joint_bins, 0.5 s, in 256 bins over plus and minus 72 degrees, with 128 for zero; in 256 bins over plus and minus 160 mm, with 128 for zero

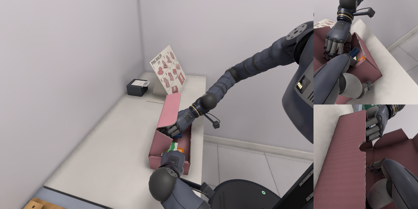R joints 36 37 -71 113 -1 -38 7, 516 -25 50, 70 0 -71, 25 94 24, 96, tips 15 -10 124, 21 106 124, 4 106 126, -13 107 122, -28 102 103. L joints 23 39 -33 97 89 -72 -66, 449 133 21, 1 -23 -97, 2 97 -23, 5, tips 16 -40 123, 20 -61 124, 4 -59 125, -12 -63 121, -27 -61 110. Torso joints 685. Base. Camera 413 461 543, 25 -79 -56, -96 -28 -4

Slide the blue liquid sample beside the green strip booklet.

126 129 128 126 127 131 128 255 128 127 128 128 128 128 128 128 128 128 128 128 128 128 128 128 128 128 128 128 128 128 0 128 128 128 128 128 128 128 128 128 128 128 128 128 128 128 128 128 128 128
